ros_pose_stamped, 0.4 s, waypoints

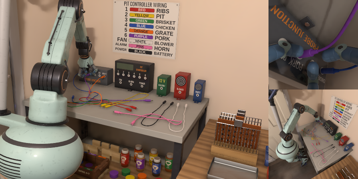R 600 257 61, 44 20 -88, -41 91 0, 23, tips 0 -25 135, 17 13 130, -11 5 128. Base. Camera -883 -749 529, 87 39 -30, 42 -91 4
pose: {position: {x: 0.5999, y: 0.2573, z: 0.0610}, orientation: {x: -0.201, y: 0.947, z: 0.053, w: 0.243}}
gripper: {position: 0.0233}
thumb: {thumb_x: 0.0000, thumb_y: -0.0255, thumb_z: 0.1354}
index: {index_x: 0.0169, index_y: 0.0134, index_z: 0.1304}
middle: {middle_x: -0.0105, middle_y: 0.0055, middle_z: 0.1278}
base: {forward: 0.0000, left: 0.0000, turn_left: 0.000}

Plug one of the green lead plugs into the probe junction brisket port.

pose: {position: {x: 0.5984, y: 0.2572, z: 0.0627}, orientation: {x: -0.202, y: 0.947, z: 0.053, w: 0.243}}
gripper: {position: 0.0263}
thumb: {thumb_x: 0.0000, thumb_y: -0.0220, thumb_z: 0.1325}
index: {index_x: 0.0177, index_y: 0.0109, index_z: 0.1317}
middle: {middle_x: -0.0176, middle_y: 0.0106, middle_z: 0.1322}
base: {forward: -0.0001, left: -0.0001, turn_left: 0.000}
